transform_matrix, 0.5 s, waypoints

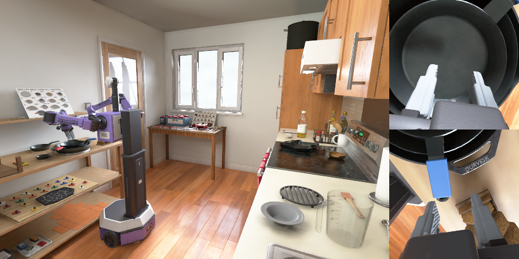R 394 -42 172, 2 6 -100, 91 -42 -1, 44. L 467 141 133, -13 -22 -97, -99 2 13, 44. Base. Camera -1265 1535 574, 34 -92 -19, -94 -34 0
right matrix: 0.419 0.908 0.020 0.394 0.906 -0.419 0.057 -0.042 0.060 -0.005 -0.998 0.172; gripper: 0.044
left matrix: 0.015 -0.991 -0.133 0.467 -0.974 0.016 -0.225 0.141 0.225 0.133 -0.965 0.133; gripper: 0.044
base: 0.000 0.000 0.000

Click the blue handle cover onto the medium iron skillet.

right matrix: 0.486 0.874 -0.002 0.382 0.874 -0.486 0.000 -0.010 -0.001 -0.002 -1.000 0.138
left matrix: 0.195 -0.970 -0.147 0.495 -0.941 -0.142 -0.308 0.191 0.278 0.199 -0.940 0.101
